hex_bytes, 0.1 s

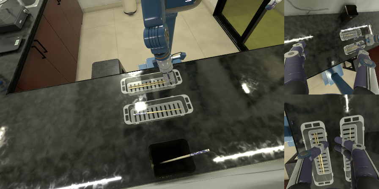R 86 526 387, 27 96 -2, 7 -4 -100, 15, tips 0 -17 146, 12 16 147, -12 15 146. L 434 274 421, -35 82 -45, -94 -30 18, 126, tips 0 75 145, 12 -74 147, -12 -74 147. Camera 668, -7 86 50, 100 8 0

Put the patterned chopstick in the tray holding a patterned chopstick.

80E8ED7E8738867828E07800800800800800800800800800800800800800800800000800800800800800800800800800
